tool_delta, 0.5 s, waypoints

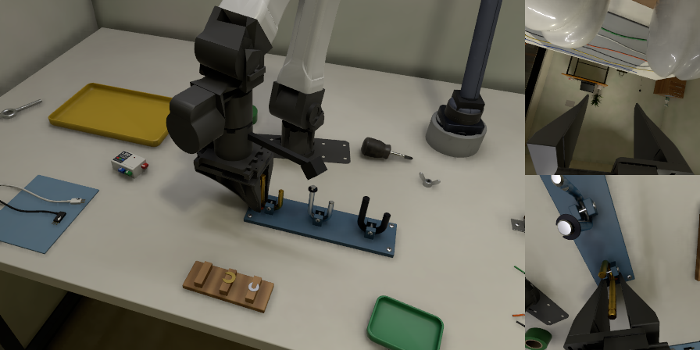R 7 483 483, 1 100 0, -41 1 -91, 22. L 647 384 292, -23 47 -85, 97 6 -23, 75. Camera 503, 1 66 75, 100 -2 0

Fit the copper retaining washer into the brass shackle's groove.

R500502500499500500494 L500500500
